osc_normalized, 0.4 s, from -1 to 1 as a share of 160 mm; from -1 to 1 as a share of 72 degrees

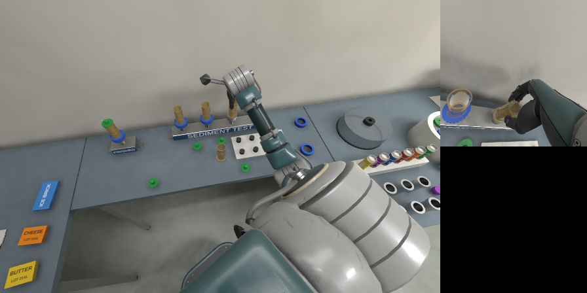R 514 -431 161, 4 0 -100, 68 -74 3, 29, tips 15 24 124, 23 66 126, 7 69 125, -10 43 56, -22 42 51. Base. Head -38 58. Camera 107 -48 709, 42 -33 -85, -62 -78 0

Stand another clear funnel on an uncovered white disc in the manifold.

[-0.001, 0.001, -0.012, 0.000, 0.000, -0.003, 0.71, 0.004, -0.014, 0.004, 0.003, 0.008, 0.001, 0.000, 0.009, 0.003, 0.000, 0.000, 0.000, 0.000, 0.000, 0.000, 0.000, 0.000, 0.000, 0.000, 0.000]
